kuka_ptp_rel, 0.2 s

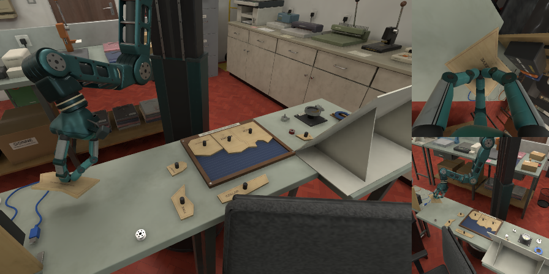R joints 6 13 104 25 -114 38, 528 3 100, 58 -3 -82, 62 -64 46, 6, tips 0 -11 152, 10 6 152, -10 6 152. Torso joints 777. Base. Camera 750 432 463, -75 -28 -60, -33 94 -3

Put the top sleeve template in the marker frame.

PTP_REL {A1 -2.39, A2 -0.14, A3 0.38, A4 -9.73, A5 -0.11, A6 -14.31}
GRIP(0.0)
